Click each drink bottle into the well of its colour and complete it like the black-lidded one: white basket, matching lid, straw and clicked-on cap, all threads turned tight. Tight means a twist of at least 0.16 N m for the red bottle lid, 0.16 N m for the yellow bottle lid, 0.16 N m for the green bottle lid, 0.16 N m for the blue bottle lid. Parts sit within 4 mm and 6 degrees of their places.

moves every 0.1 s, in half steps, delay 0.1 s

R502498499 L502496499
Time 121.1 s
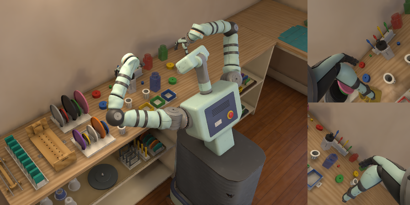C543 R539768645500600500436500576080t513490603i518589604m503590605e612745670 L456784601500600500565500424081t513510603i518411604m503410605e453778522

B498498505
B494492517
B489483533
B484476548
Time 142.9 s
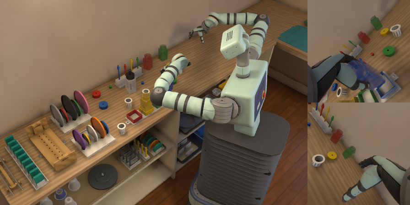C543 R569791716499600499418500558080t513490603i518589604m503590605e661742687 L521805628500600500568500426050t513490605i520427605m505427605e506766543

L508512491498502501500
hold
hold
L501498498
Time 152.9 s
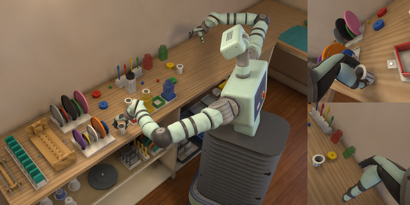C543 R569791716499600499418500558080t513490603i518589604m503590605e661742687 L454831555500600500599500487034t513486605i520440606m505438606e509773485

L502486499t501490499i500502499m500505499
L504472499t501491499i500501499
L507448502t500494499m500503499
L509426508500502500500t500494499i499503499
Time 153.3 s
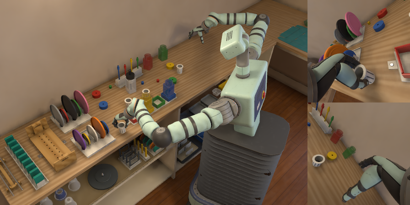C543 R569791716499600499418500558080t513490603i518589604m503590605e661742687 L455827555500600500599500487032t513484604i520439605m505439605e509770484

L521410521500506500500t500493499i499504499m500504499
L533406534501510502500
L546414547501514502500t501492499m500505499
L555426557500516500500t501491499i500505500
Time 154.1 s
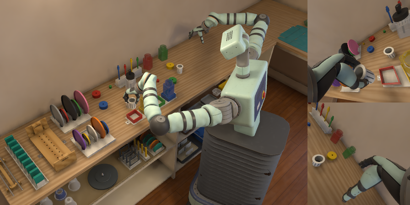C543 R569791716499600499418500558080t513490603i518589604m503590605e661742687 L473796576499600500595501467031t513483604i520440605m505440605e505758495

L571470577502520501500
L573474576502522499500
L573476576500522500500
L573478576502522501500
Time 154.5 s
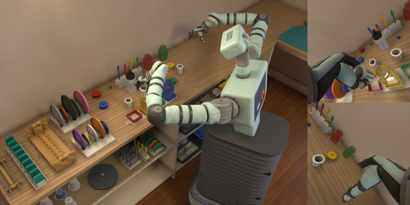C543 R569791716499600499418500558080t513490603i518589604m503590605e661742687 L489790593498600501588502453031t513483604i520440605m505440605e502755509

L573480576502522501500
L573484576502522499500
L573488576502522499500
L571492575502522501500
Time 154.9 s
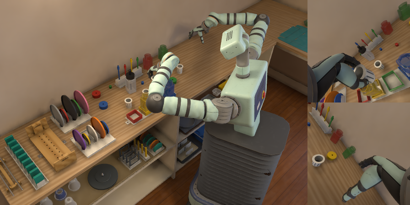C543 R569792716499600499418500558080t513490603i518589604m503590605e661742687 L505787610497600502579503439031t513483604i520440605m505440605e502753526

L567502570502520501500
L560512561502518501500
L545524545502514501500
L529530527502508499500
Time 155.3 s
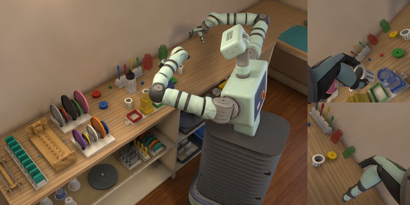C543 R569792716499600499418500558080t513490603i518589604m503590605e661742687 L519789626496600503569504428031t513483604i520440605m505440605e505755540

L516526510502504499500
L507518502
L501508498
hold
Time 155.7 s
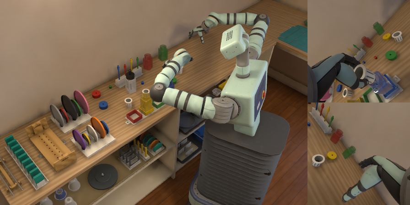C543 R569791716499600499418500558080t513490603i518589604m503590605e661742687 L521794629497600503567505426031t513483604i520440605m505440605e506758542

hold
L501496498
L501498498
L501502496499500502500
L503508495497500503500
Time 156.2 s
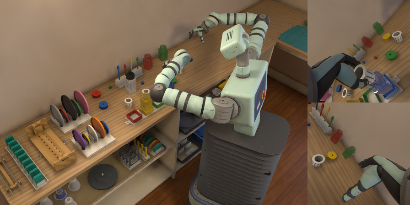C543 R569792716499600499418500558080t513490603i518589604m503590605e661742687 L521795629496600503567505426031t513483604i520440605m505440605e506758542

L503520495497500503500
L501532498497500503500
L501536498499500502500
L501534496
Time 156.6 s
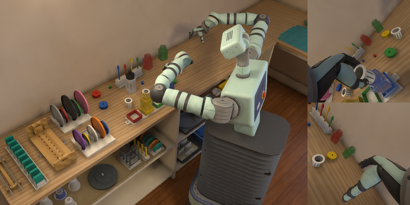C543 R569792716499600499418500558080t513490603i518589604m503590605e661742687 L521801628494600501567504426031t513483604i520440605m505440605e506762543

L501524496
L501514498
hold
L501500498
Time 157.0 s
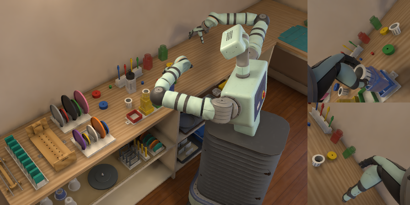C543 R569791716499600499418500558080t513490603i518589604m503590605e661742687 L521806628494600501567505426031t513483604i520440605m505440605e506765543

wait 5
L501496496
hold
hold
hold
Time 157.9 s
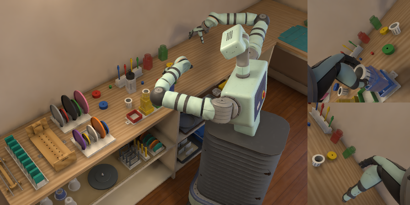C543 R569792716499600499418500558080t513490603i519589604m504590605e661742687 L521806628494600501567505426031t513483604i520440605m505440605e506765543

hold
Ri501500500m501500500
Ri502500500
Rm502500500
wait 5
R498496494499500502500
R494494487495500504500
R485492479488500508500
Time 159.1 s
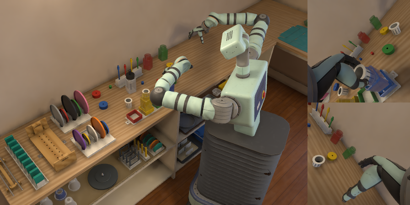C543 R569791715498600498418500558080t513490603i520589604m505590605e661742687 L521806628494600501567505426031t513483604i520440605m505440605e506765543

R476488470481502514500
R469484459474504518500
R462480449468504520500
R455474442461506524500
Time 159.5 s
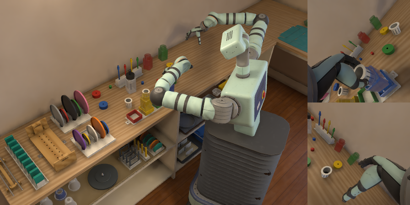C543 R561789707486597479420501560080t513490603i520589604m506590605e659741688 L521806628494600501567505426031t513483604i520440605m505440605e506765543

R449464436452508529500
R446454433445510531500
R444444431438512531500
R440432434430516532500
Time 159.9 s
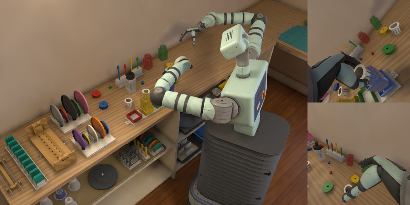C543 R549779692463576446424509564080t513490603i520589604m506590605e656741689 L521806628494600501567505426031t513483604i520440605m505440605e506765543

R440422441424520531500
R443414450418522531500
R447408464409526530500
R450408480403530525500
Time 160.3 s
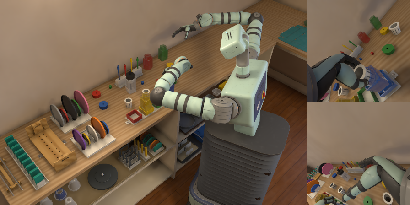C543 R535760681440522423430533564080t513490603i520589604m506590605e652741691 L521806628494600501567505426031t513483604i520440605m505440605e506765543

R453414497398532522500
R457424517394534517500
R462440532390536510500
R467460543389536504500
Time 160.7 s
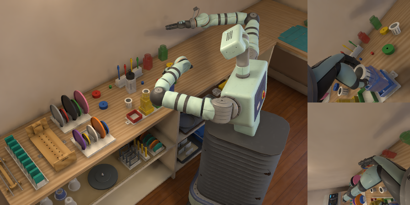C543 R525742685424459450438568539080t513490603i520589604m506590605e646743692 L521806628494600501567505426031t513483604i520440605m505440605e506765543

R472484552385536499500
R478508559379540493500
R485532561373542488500e476518509
R494552556368546486500e474526510 Le500510500
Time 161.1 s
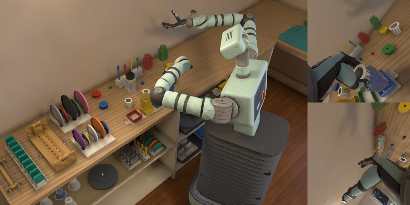C543 R519744701417449521445582484080t513490603i520589604m506590605e641746694 L521806628494600501567505426031t513483604i520440605m505440605e506764543

R506574546365548482500e476528509
R514586527365550480500e480526508
R525588505366550478500e477524507
R533586484369550475500e481528508
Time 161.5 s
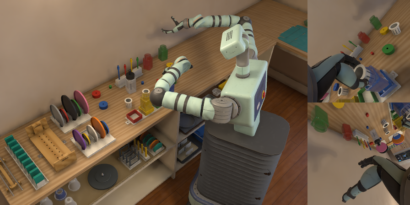C543 R523764710434514574438545436080t513490603i520589604m506590605e637751696 L521806628494600501567505426031t513483604i520440605m505440605e506765543

R540576465379550472500e483526505
R543560456389548471500e487522504
R541542454404546473500e487526504
R537526462419542474500e489524503
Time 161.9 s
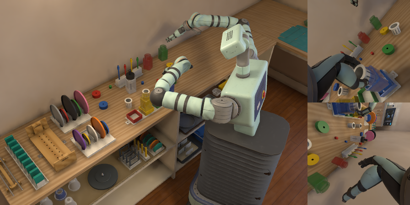C543 R533781701469581550419505441080t513490603i520589604m506590605e635756697 L521806628494600501567505426031t513483604i520440605m505440605e506765543

R533514471432540477500e492518502
R528506477446536479500e494514502
R524502482457532482500e494516502
R519498488466526485500e496512501
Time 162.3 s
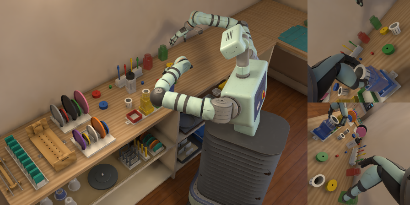C543 R540784695492598516406498466080t513490603i520589604m506590605e635759697 L521806628494600501567505426031t513483604i520440605m505440605e506766543

R516496491474522489500e498508501
R513494494481516491500e496512501
R509496495488510495500
R503498495495504497500
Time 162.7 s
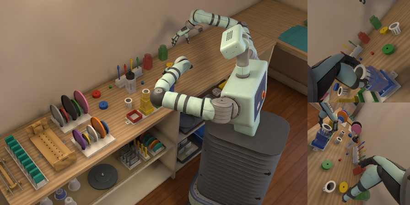C543 R543784694500600500402500478080t513490603i520589604m506590605e635760697 L521806628494600501567505426031t513483604i520440605m505440605e506766543

hold
hold
hold
L501500498500498500500t501495500i499503500m500503499
Rt500502501i500495501m500497500 L501502498t500499500i500501500m500501500
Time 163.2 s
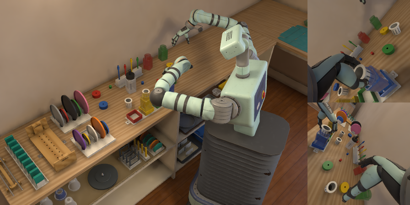C543 R542784693500600500402500479080t513490603i520589604m506590605e635760697 L521806628494600501567505426031t513483604i520440605m505440605e506766543

R501506498t500508501i500489501m500492500 L501504498t500501500i500499500m500499500
R503520497t500512501i500488501m500488500 L501506498500502500500t500502500i500498500m500498500
R501542498t500512501i500495500m500489500 Lt500503500i500498500m500498500
R500564500i500497500m500495500 L501504496t500504500i500497500m500497500
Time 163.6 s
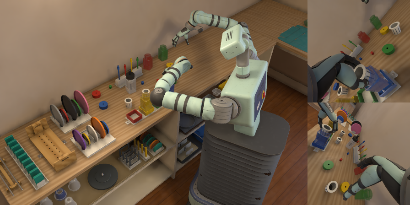C543 R543788693500600500402500479069t513497604i520578606m505580605e636762697 L521806628494600501567505426034t513484604i520438605m506437605e506766543

R500582500t500498499m500497500 L501488496t500511501i500491500m500490500
R501592498t500496498 L497470490t500518500i500488500m500487500
R501588496t500500499 L487456472502498501500t500514500m500490500
R503578495t500509500i500496500m500495499 L479454450502494499500t500505500
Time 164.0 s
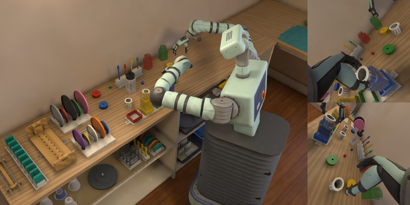C543 R543807694500600500402500478063t513500605i520576606m505576605e638770697 L521803627494600501567505426056t513496605i520428606m506427605e505763541

R501562498t500501500i500499500m500499500 L467462426499492498500t500499500
R501548498t499500500m500501500 L458472410499490498500
R501532498t500498500 L453480401499488498500
R501518498i500501500 L451486400498488499500
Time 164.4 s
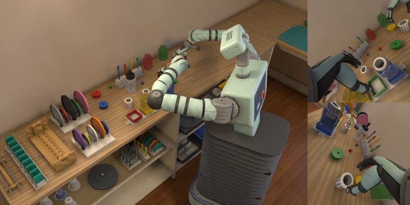C543 R543821693500600500402500478059t513503605i520575606m505575605e638776697 L513796611495600501572505431060t513498604i520425605m506424605e502758522

R501506498 L451488400498488499500
L453486399499488498500
R501496498 L453486399499488498500
L453488399498486499500
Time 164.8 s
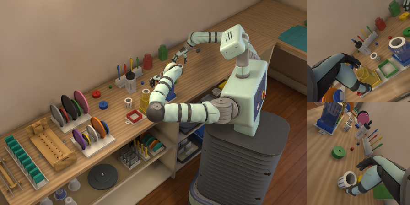C543 R543822693500600500402500478060t513503605i520575606m505576605e638776697 L502793589496600501578504438060t513497604i520425605m506424605e504756498

L452488402498486499500
L452488402499488498500
L453488401499488498500
L453488401499488498500
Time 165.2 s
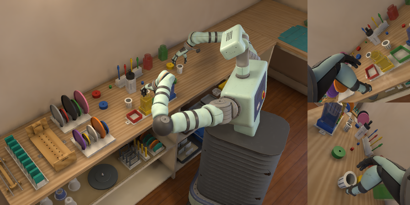C543 R543822693500600500402500478060t513503605i520575606m505576605e638776697 L491791568497600500584502445060t513497604i520425605m506424605e514752477

L453488401499488498500
L452486404500488500500
L454486403500488500500
L453488401499488498500
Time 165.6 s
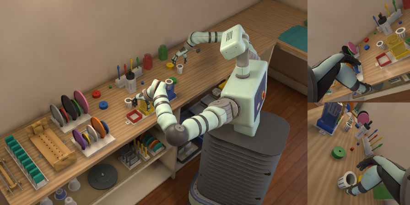C543 R543822693500600500402500478060t513503605i520575606m505576605e638776697 L481789546498600500588502453060t513497604i520425605m506424605e528746463

L453488401499488498500
L454490403499488498500
L456496411500488500500
L461500418498490501500
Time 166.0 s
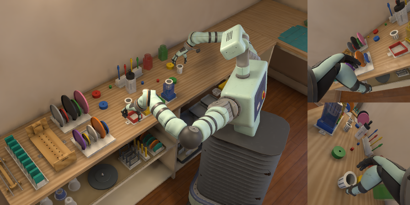C543 R543822693500600500402500478060t513503605i520575606m505576605e638777697 L470787525500600501592500461060t513497604i520425605m506424605e539741457

L470506434498492501500
L479514452500494500500
L487516472500496500500
L496514487
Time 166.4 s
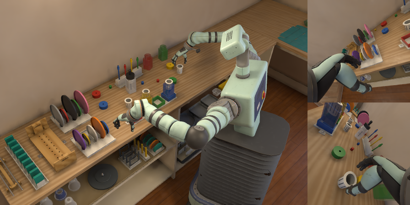C543 R543822693500600500402500478060t513503605i520575606m505576605e638777697 L464790512500600501594500466060t513497604i520425605m506424605e542739456

L501506496
hold
hold
hold
hold
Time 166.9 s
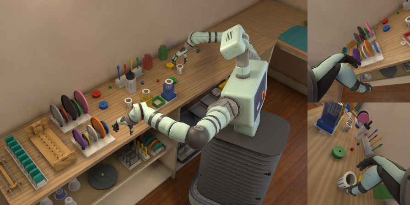C543 R543822693500600500402500478060t513503605i520575606m505576605e638777697 L463792511500600500594500467060t513497604i520425605m506424605e542739455

hold
R502498501 L502498501
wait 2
L502496499
hold
R504502499
R504512499
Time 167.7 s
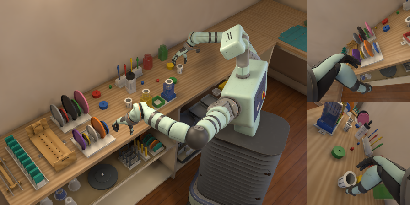C543 R543823694500600500402500478060t513503605i520575606m505576605e638777696 L463792512500600500594500467060t513497604i520425605m506424605e541739456

R502522499
R502532501
R502532501t500504500i500496500m500495500
R502522499
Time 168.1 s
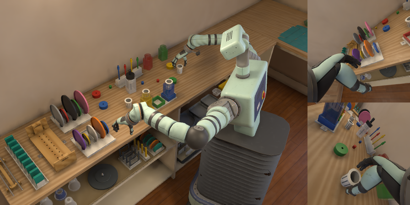C543 R543829694500600500402500478058t513504605i520575606m505575605e638780696 L463792512500600500594500467060t513497604i520425605m506424605e541739456

R501510498m500495500
R504502499t500504500i500496500m500495500
Ri500496500m500495500
Rt500504500i500496500m500495500
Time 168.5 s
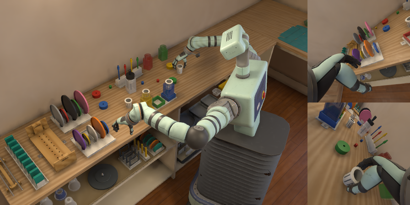C543 R543831694500600500402500478048t513508605i520569606m505568605e638781696 L463792512500600500594500467060t513497604i520425605m506424605e542739456

Rt500504500i500496500m500495500
Rt500504500i500495500m500495500
Rt500504500i500495500m500495500
Rt500504500i500494500m500495500
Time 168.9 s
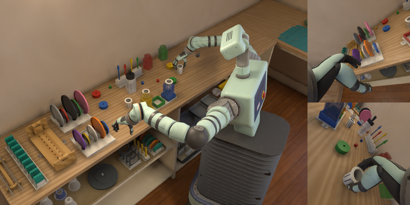C543 R543831694500600500402500478038t513513605i520564606m505562605e638781696 L463792512500600500594500467060t513497604i520425605m506424605e541739456

Rt500504500i500494500m500495500
Rt500505500i500494500m500495500
Rt500501500i500499500m500499500
R502492499t500506499i500498499m500498499
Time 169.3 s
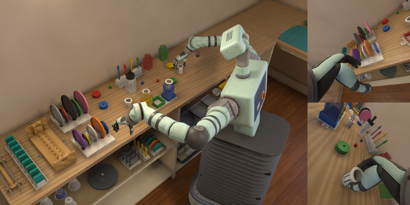C543 R543831694500600500402500478033t513514605i520560606m505559606e638781696 L463792512500600500594500467060t513497604i520425605m506424605e541739456

R502482499t500510498i500496498m500497498
R499462496t501512498i500494499m500495498
R498440492501502502500
R492422481501504502500t501511498i499493499m500494498
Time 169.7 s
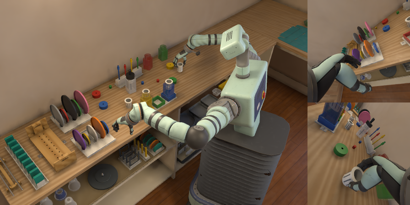C543 R543824693500600500402500479031t513516604i521560606m506559605e638777696 L463792512500600500594500467060t513497604i520425605m506424605e542739456

R483412463500508500500
R472414450500510500500
R464424436498512501500
R458438425498514501500
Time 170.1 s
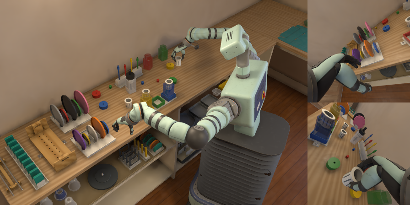C543 R537806683500600500401500486031t513516604i520560605m506559605e632770697 L463792511500600500594500467060t513497604i520425605m506424605e541739456

R457448419501516502500
R456458415499518502500
R453466414499518502500
R451472413499518502500
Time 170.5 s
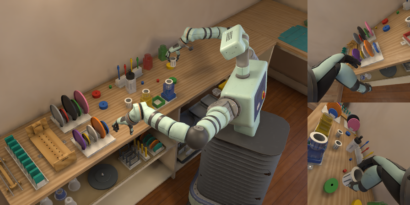C543 R526797664499600501400499499031t513516604i520560605m506559605e615768696 L463792512500600500594500467060t513497604i520425605m506424605e541739456

R452476410499518502500
R451480408499520502500
R451484408499520502500
R449486409499518502500
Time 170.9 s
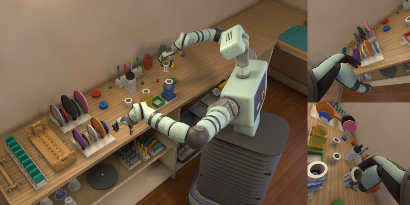C543 R514793644498600501401498514031t513516604i520560605m506559605e595765688 L463792511500600500594500467060t513497604i520425605m506424605e542739456

R450488411499518502500
R452488410501520502500
R452486410501520502500
R452488410499518502500e425486416
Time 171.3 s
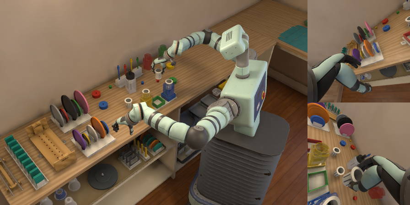C543 R502791624497600501404497528031t513516604i520560605m506559605e575760673 L463792511500600500594500467060t513497604i520425605m506424605e542739456

R452490410499518502500e430490408
R454492416501518502500
R458498423501516504500
R466504435499514504500
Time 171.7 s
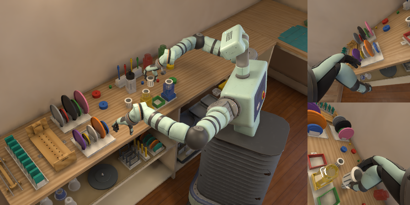C543 R492790606497600503409496541031t513516604i520560605m506559605e562756653 L463792511500600500594500467060t513497604i520425605m506424605e542739456

R475512451499510502500
R484516469498506501500
R493514483499504502500t502511499
R498508494
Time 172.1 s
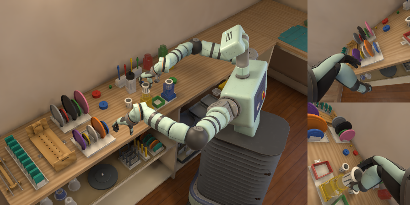C543 R487794597496600502412495546031t513516604i520560605m506559605e558757643 L463792511500600500594500467060t513497604i520425605m506424605e542739456

R502502501
hold
hold
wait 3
R505496503
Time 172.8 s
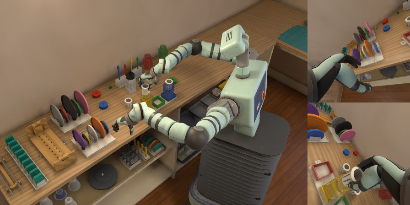C543 R487795597495600502412495546031t514515605i520560605m506559605e558758643 L463792511500600500594500467060t513497604i520425605m506424605e542739455

hold
hold
hold
R504502501501500498500
R507508502505500496500
